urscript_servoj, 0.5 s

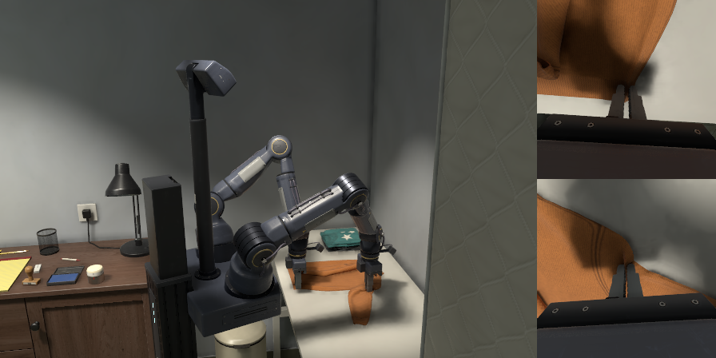R joints 1 64 8 80 -41 45 44, 549 -135 774, 0 0 -100, -18 -98 0, 3. L joints -20 61 10 117 -69 29 74, 330 14 774, 0 0 -100, -34 -94 0, 6. Torso joints 532. Base. Camera -498 -1456 1702, 42 86 -29, 90 -44 -3
servoj([0.0163, 1.1223, 0.1394, 1.3902, -0.7097, 0.7845, 0.7711]) # right
rq_move(249) # right
servoj([-0.3456, 1.0631, 0.1697, 2.0505, -1.2043, 0.4975, 1.2842]) # left
rq_move(240) # left
set_torso([0.532])
set_base([0.000, 0.000, 0.0000])

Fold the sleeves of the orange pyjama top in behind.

servoj([-0.0088, 1.0918, 0.1362, 1.4011, -0.6954, 0.8048, 0.8037]) # right
rq_move(255) # right
servoj([-0.3090, 1.0421, 0.1840, 2.0639, -1.1964, 0.4827, 1.2505]) # left
rq_move(252) # left
set_base([0.000, 0.000, 0.0004])
